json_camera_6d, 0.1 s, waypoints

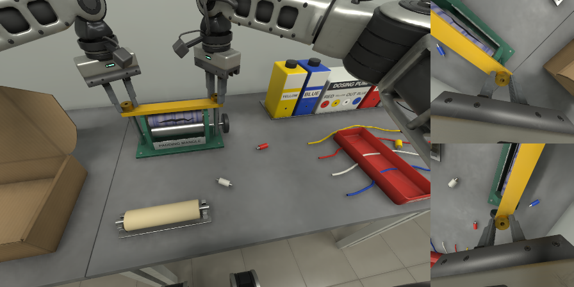R 2 -130 469, 0 70 72, -68 -53 51, 29. L -230 -101 441, 0 69 72, -80 43 -41, 29. Base. Head -8 46. Camera 402, 0 -69 -72
{"right": {"position": [0.002, -0.130, 0.469], "rotation": [-0.733, 0.488, -0.473, -0.680, -0.527, 0.509], "gripper": 0.029}, "left": {"position": [-0.230, -0.101, 0.441], "rotation": [0.595, 0.577, -0.559, -0.804, 0.430, -0.411], "gripper": 0.029}, "base": [0.000, 0.000, 0.000], "head": [-0.138, 0.803]}

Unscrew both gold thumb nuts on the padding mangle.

{"right": {"position": [0.002, -0.131, 0.469], "rotation": [-0.074, 0.716, -0.694, -0.997, -0.053, 0.052], "gripper": 0.014}, "left": {"position": [-0.231, -0.102, 0.440], "rotation": [0.983, 0.132, -0.130, -0.185, 0.709, -0.680], "gripper": 0.014}, "base": [-0.001, 0.000, -0.001], "head": [-0.146, 0.796]}
